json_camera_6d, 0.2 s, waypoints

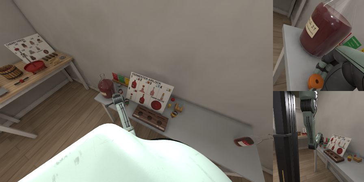R -198 121 933, 0 61 79, -33 -75 58, 33, tips 20 30 148, 31 83 149, 8 82 149, -13 48 74. Camera 861, 0 -61 -79
{"arm": {"position": [-0.198, 0.121, 0.933], "rotation": [-0.946, 0.256, -0.202, -0.326, -0.746, 0.581], "gripper": 0.033, "thumb": [0.020, 0.030, 0.148], "index": [0.031, 0.083, 0.149], "middle": [0.008, 0.082, 0.149], "ring": [-0.013, 0.048, 0.074]}}

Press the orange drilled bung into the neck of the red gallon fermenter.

{"arm": {"position": [-0.204, 0.090, 0.907], "rotation": [-0.945, 0.256, -0.201, -0.326, -0.746, 0.581], "gripper": 0.018, "thumb": [0.023, 0.058, 0.139], "index": [0.029, 0.067, 0.146], "middle": [0.007, 0.068, 0.144], "ring": [-0.013, 0.049, 0.072]}}
